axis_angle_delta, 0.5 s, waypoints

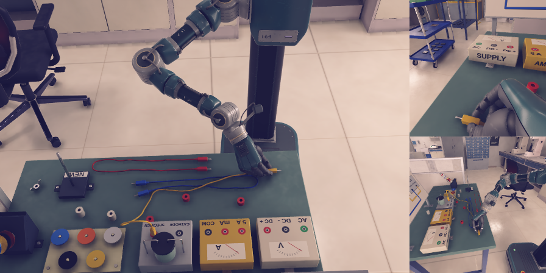R 543 -4 15, -7 61 -79, 99 12 0, 0, tips 15 36 124, 16 59 125, 7 44 69, -10 40 61, -21 40 55. Base. Camera 1321 -95 1039, -66 -9 -75, -9 100 -4

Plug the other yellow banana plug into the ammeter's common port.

position: 0.9 -0.5 4.5; rotation: -0.90 -0.38 0.24 9.5; gripper: 0.0; thumb: 0.0 0.6 -0.2; index: 0.1 -0.6 -0.2; middle: 0.0 0.0 -0.3; ring: 0.0 0.0 -0.3; little: 0.0 0.0 -0.2
base: 0.0 0.0 0.0
